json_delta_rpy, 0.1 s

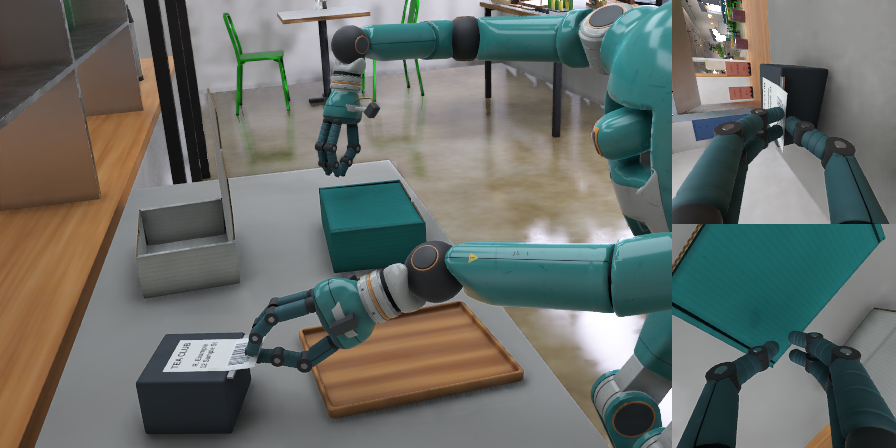R 592 -276 130, 19 20 -96, 66 70 27, 10, tips 0 -14 146, 12 13 147, -12 13 147. L 730 310 83, 91 -13 -40, -40 6 -92, 0, tips 0 9 146, 12 -8 147, -12 -8 148. Base. Camera 660 1141 550, -4 -93 -35, -99 7 -8

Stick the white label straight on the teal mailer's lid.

{"left": {"thumb": {"thumb_x": 0.0, "thumb_y": -3.1, "thumb_z": -1.2}, "index": {"index_x": 0.0, "index_y": 2.3, "index_z": -0.8}, "middle": {"middle_x": 0.0, "middle_y": 2.7, "middle_z": -0.8}}}
